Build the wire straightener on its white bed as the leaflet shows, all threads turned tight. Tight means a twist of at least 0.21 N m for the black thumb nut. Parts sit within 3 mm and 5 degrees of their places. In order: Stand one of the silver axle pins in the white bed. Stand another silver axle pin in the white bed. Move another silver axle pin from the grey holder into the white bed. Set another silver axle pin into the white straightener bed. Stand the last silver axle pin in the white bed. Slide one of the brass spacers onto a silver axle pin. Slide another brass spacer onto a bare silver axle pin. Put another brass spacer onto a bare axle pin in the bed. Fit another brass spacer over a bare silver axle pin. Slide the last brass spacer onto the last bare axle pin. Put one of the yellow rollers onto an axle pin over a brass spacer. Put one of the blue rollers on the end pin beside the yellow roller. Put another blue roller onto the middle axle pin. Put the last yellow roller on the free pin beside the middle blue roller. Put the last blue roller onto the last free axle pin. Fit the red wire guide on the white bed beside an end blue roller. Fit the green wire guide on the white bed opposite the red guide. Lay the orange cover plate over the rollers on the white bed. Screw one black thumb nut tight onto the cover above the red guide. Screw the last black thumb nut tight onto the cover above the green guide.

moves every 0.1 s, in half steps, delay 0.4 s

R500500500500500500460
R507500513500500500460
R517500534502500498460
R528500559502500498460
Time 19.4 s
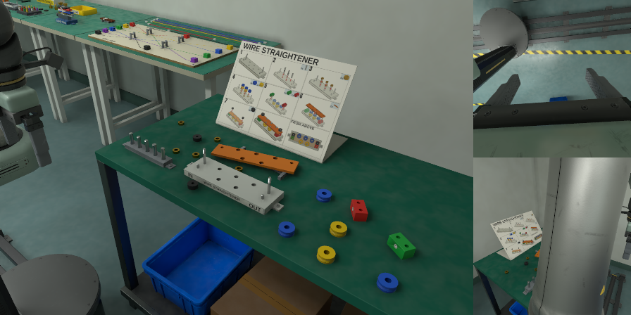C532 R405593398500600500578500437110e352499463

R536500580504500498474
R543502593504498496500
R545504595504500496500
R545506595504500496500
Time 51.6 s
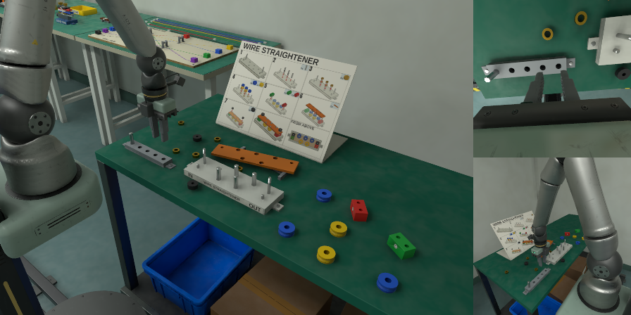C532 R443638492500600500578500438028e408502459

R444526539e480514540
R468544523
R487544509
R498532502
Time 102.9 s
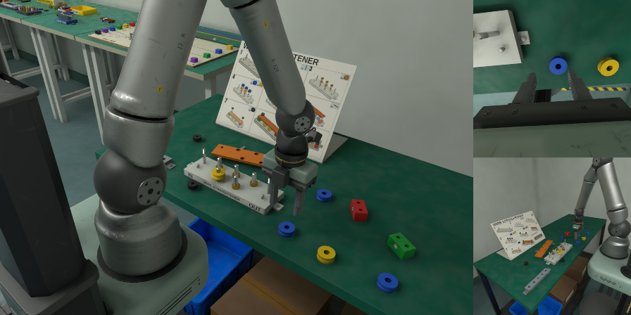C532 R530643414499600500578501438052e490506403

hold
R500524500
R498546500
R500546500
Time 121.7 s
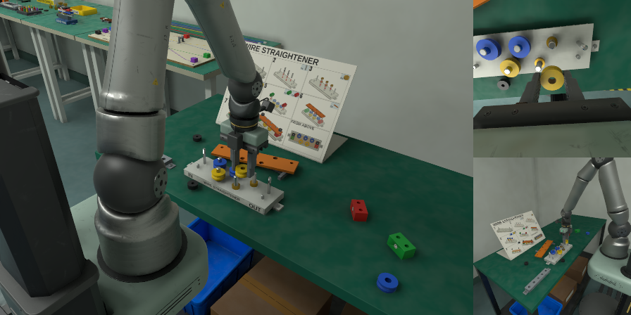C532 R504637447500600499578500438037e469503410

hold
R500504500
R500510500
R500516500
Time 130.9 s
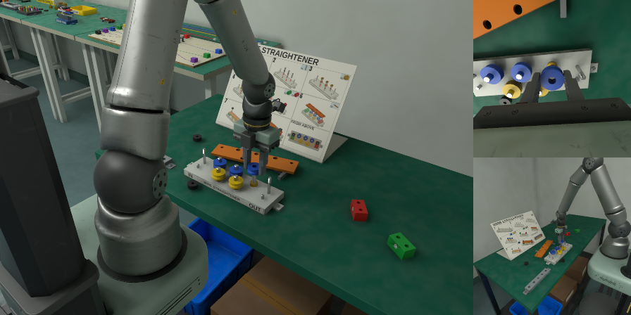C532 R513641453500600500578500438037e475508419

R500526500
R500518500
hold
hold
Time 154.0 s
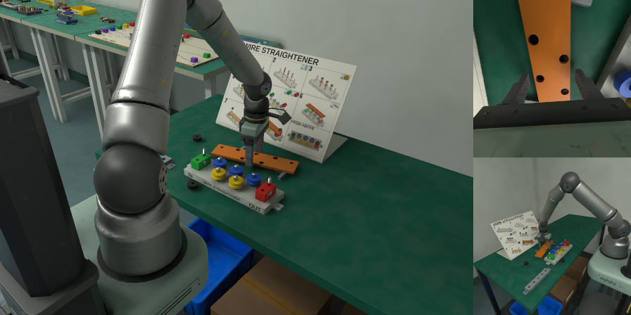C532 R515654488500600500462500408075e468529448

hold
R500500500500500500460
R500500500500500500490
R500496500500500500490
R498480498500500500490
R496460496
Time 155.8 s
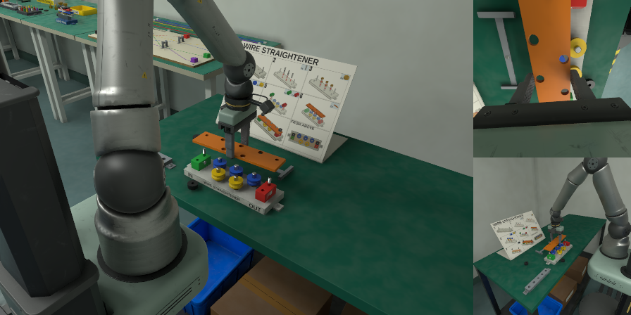C532 R501633463500600501444500417059e456508423

hold
R500506500500504500500
R502512500502506498500
R502514500
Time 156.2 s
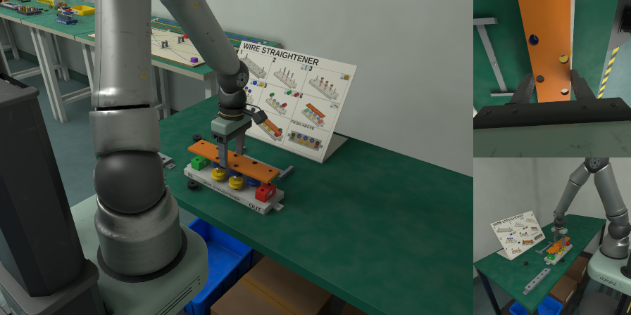C532 R498636459500600499441499419059e455507422

R500516500500502500500
R498518502
R500518502
R500516500
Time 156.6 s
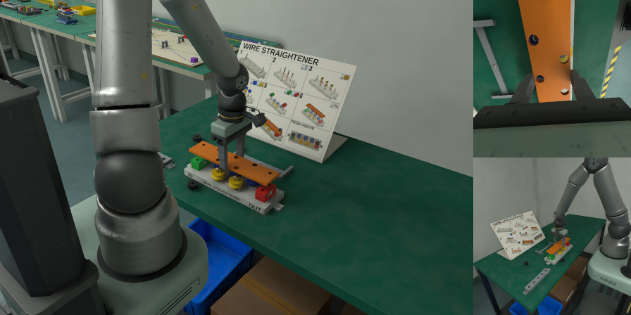C532 R498638459500600500439501421059e456508423

R500512500
hold
hold
R500500500
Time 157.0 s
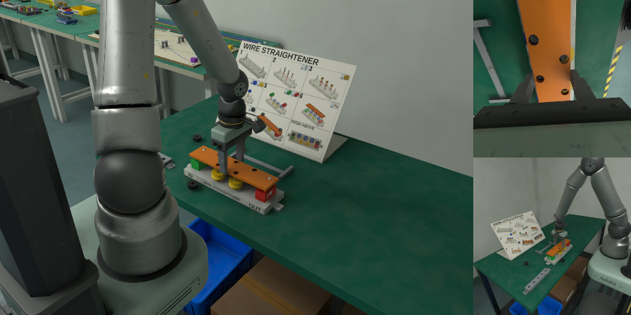C532 R498642459500600500438500422059e457510426

hold
R500500500
R500506500
R500510500
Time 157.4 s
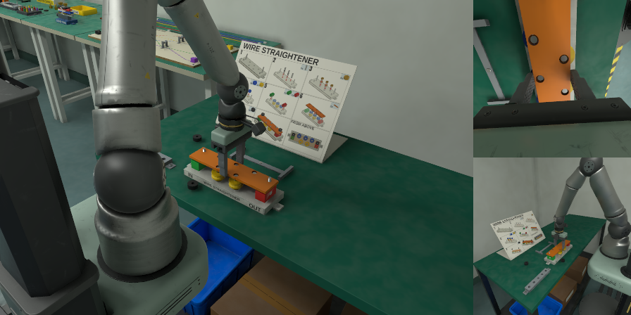C532 R498643459500600500438500421059e457510427

R500508500
hold
hold
R500502500500500500510
hold
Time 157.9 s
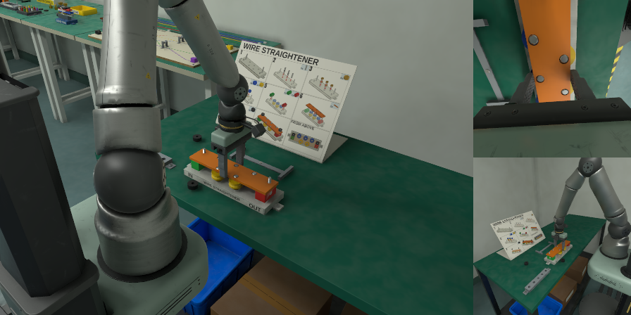C532 R498645459500600500438500422059e458511429

hold
hold
R498490500500496500500
R492472499500488500500
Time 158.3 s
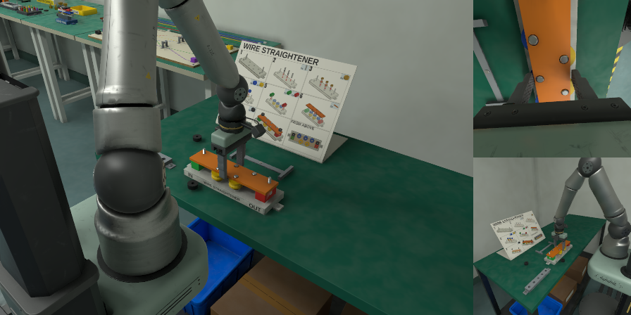C532 R498645459500600500438500421069e458511429

R480464496502468500500
R462472495500442500500
R450484493500426500500
R444496493500420500500
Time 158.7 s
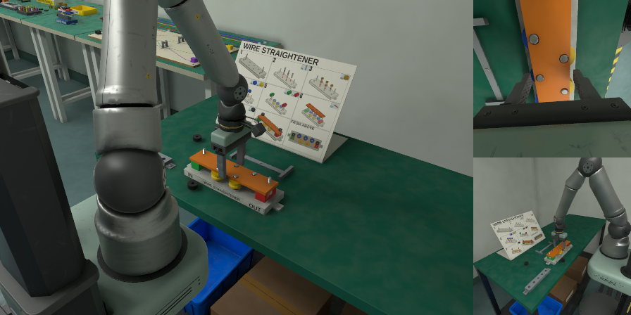C532 R498643459500600500440500420069e457511428

R446502493500418500500
R446506495498418500500
R446510495500418500500
R444518493500418502500
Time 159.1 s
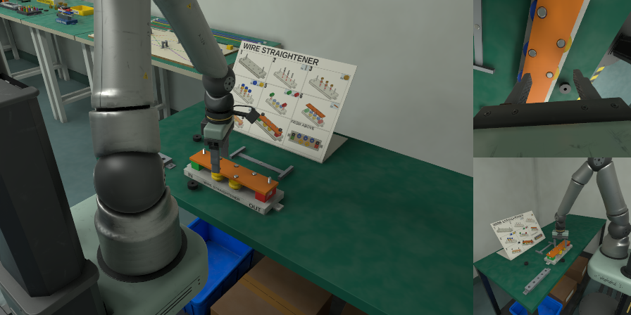C532 R487638457500600501490501400069e456505417

R456526494500434502500
R474534496500462500500
R490528499500484500500
R496512500
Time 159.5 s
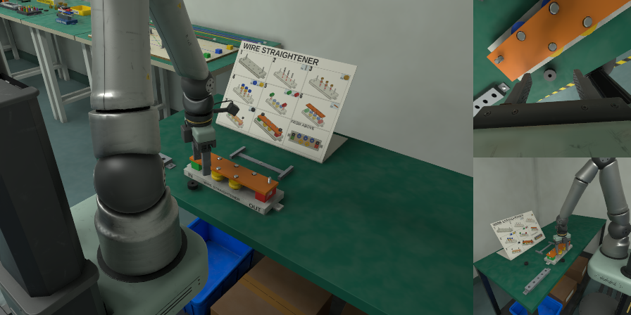C532 R477640456500600500545500411069e456504415

hold
hold
hold
R502524500500500500477
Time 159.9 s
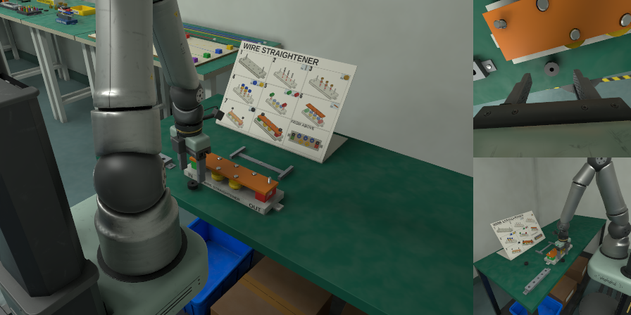C532 R472646456500600500567500426069e456506419

R502546502
R500546502
R500534500
R500518500
R500506500
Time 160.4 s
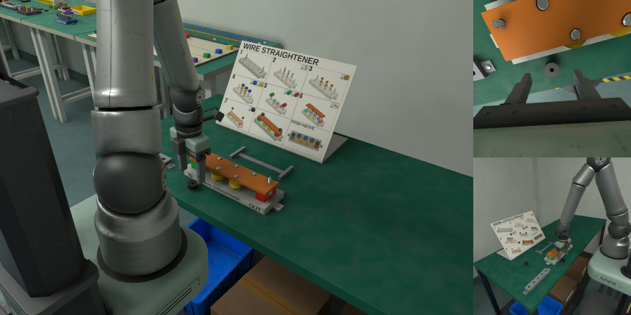C532 R472648455500600500567500425068e457507421

hold
hold
R500500500500500500460
R500500500500500500460
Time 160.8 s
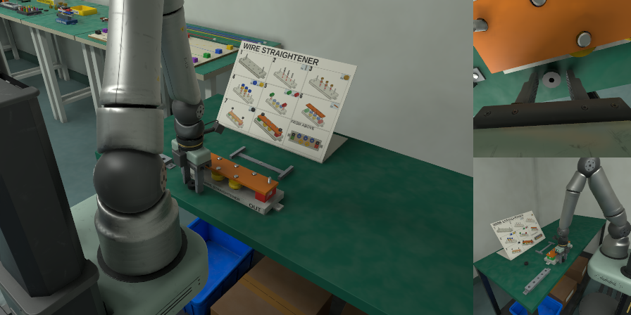C532 R472656456500600500567500425046e460512429

R500500500500500500471
hold
R500496500
R502476500500494500500
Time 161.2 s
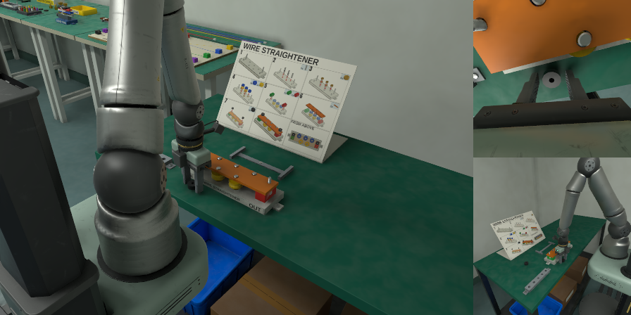C532 R472656456500600500567500425029e460512429

R508452499500484500500
R523434494500458500500
R537428491498430500500
R545442490498416500500
R547460490500410500500e522484456
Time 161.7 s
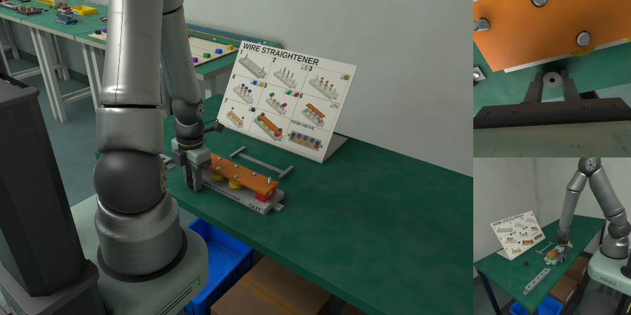C532 R472654456500600500568500427029e459510427

R547472490500408500500
R547478488500406500500
R549482490500406500500
R547488490500408498500
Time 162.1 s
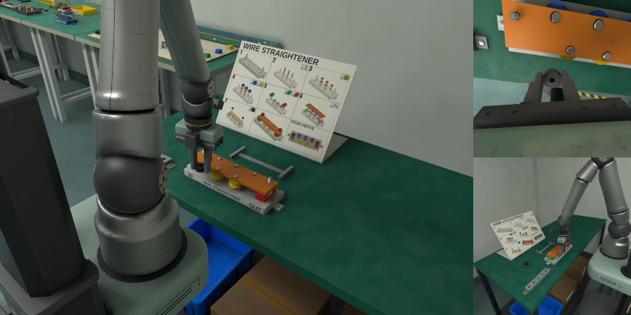C532 R479639454500600500594500466029e463503412

R547492490500408498500
R547492490500406500500
R547494488500406500500
R547496488500408500500
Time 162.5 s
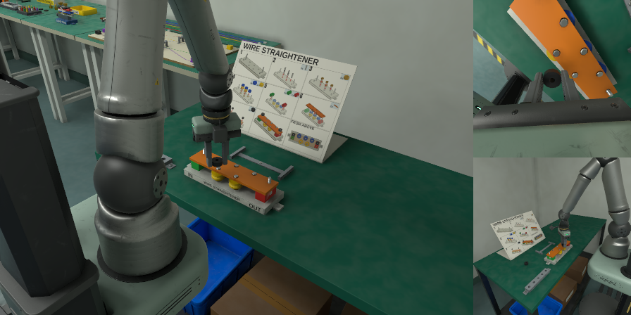C532 R490634452499600500593501536029e468501405

R547498488500406500500
R547500490500406500500
R547500490500408500500
R549502490500408500500
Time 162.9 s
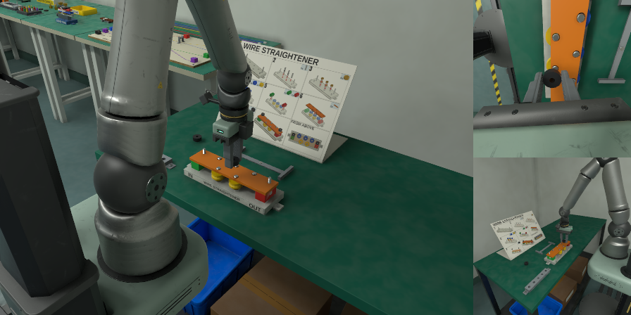C532 R502632449500600500539500592029e475501402

R547504488500406500500
R545506488500410500500
R535514491500430500500e552512481
R525522494500450500500e567518470
